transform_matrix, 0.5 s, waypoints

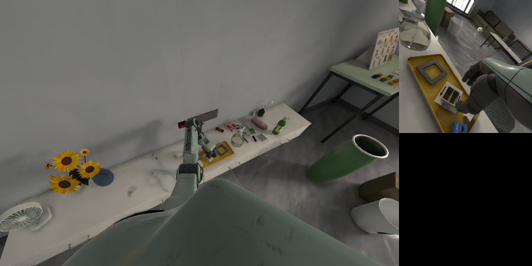R 264 -525 96, -2 0 -100, -100 9 2, 58, tips 20 18 149, 31 94 150, 8 95 150, -13 48 80. Base. Head -59 52. Camera 69 -65 940, 32 -53 -78, -86 -51 0
matrix: -0.088 -0.996 -0.021 0.264 -0.996 0.088 -0.001 -0.525 0.003 0.021 -1.000 0.096; gripper: 0.058; thumb: 0.020 0.018 0.149; index: 0.031 0.094 0.150; middle: 0.008 0.095 0.150; ring: -0.013 0.048 0.080
base: 0.000 0.000 0.000
head: -1.033 0.901

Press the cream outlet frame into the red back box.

matrix: -0.092 -0.996 -0.018 0.266 -0.996 0.092 0.001 -0.532 0.000 0.018 -1.000 0.089; thumb: 0.020 0.017 0.149; index: 0.031 0.095 0.150; ring: -0.014 0.048 0.080
head: -1.030 0.901
